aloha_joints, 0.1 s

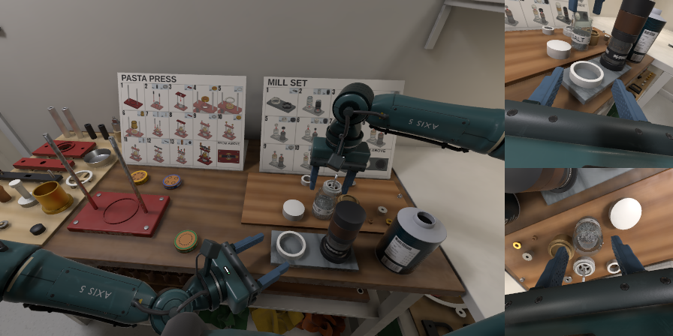R joints 87 62 -88 107 -91 90 72, 437 -299 114, 0 0 -100, 45 89 0, 64. L joints 76 20 -127 115 -52 -41 -56, 341 -121 55, 34 -92 -18, -94 -35 1, 72. Torso joints 335. Base. Camera 112 -22 493, 74 -20 -64, -26 -97 0
[1.333, 0.344, -2.215, 2.012, -0.916, -0.719, -0.983, 0.65, 1.520, 1.091, -1.535, 1.872, -1.597, 1.574, 1.253, 0.58, 0.335, 0.000, 0.000, 0.000]

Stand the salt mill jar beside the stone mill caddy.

[1.333, 0.344, -2.215, 2.011, -0.916, -0.719, -0.983, 0.65, 1.481, 1.095, -1.550, 1.865, -1.628, 1.531, 1.244, 0.58, 0.335, 0.000, 0.000, 0.000]
